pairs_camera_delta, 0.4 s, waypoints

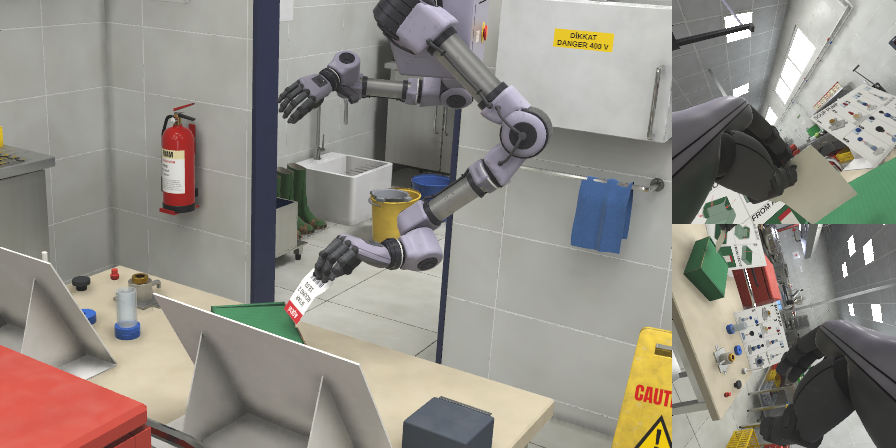R -115 -282 2438, -69 71 13, -18 0 -98, 49, tips 15 15 124, 23 79 126, 5 79 125, -14 80 122, -35 80 109. L -30 103 1852, -76 65 -11, 54 71 46, 0, tips 15 -42 123, 21 -52 125, 5 -52 124, -11 -47 120, -29 -50 109. Base. Camera 857, 4 -95 -30

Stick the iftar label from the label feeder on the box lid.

R: position x=+0 y=+0 z=+0 grip=-1 thumb thumb_x=+0 thumb_y=+0 thumb_z=+0 index index_x=+0 index_y=+0 index_z=+0 middle middle_x=+0 middle_y=+0 middle_z=+0 ring ring_x=+0 ring_y=+0 ring_z=+0 little little_x=+0 little_y=+1 little_z=+0 | L: position x=-149 y=+2 z=+10 rotation rx=-3.9 ry=+7.9 rz=+4.4 thumb thumb_x=+1 thumb_y=-10 thumb_z=-4 index index_x=-1 index_y=+8 index_z=-4 middle middle_x=+0 middle_y=+5 middle_z=-3 ring ring_x=+0 ring_y=+0 ring_z=+0 little little_x=+0 little_y=+0 little_z=+0 | base forward=+0 left=+0 turn_left=+0.0
